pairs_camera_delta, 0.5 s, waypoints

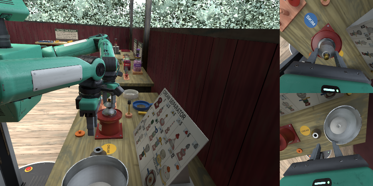R -161 119 565, -5 93 36, 7 36 -93, 41. L -162 56 861, -6 93 37, 75 29 -59, 55. Base. Camera 537, 6 -93 -37

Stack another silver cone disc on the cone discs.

R: position x=+0 y=+0 z=+0 rotation rx=-0.1 ry=+0.0 rz=+0.0 | L: position x=-2 y=+25 z=+10 rotation rx=+0.0 ry=+0.0 rz=-0.1 grip=-3 | base forward=+0 left=+0 turn_left=+0.0
